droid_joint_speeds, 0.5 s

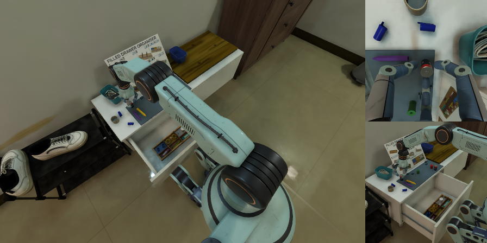R joints -2 63 46 7 54 28, 686 55 304, 6 11 -99, 87 -50 0, 39, tips 0 -28 146, 24 14 146, -24 13 146. Torso joints 3. Base. Camera 71 167 1048, 34 -32 -89, -68 -73 0

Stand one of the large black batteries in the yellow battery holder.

[0.00, 0.01, -0.01, 0.00, 0.00, 0.00, 0.83, 0.000, 0.016, 0.000, -0.012, -0.006, 0.000, 0.014, -0.007, 0.000, 0.000, 0.000, 0.000, 0.000]
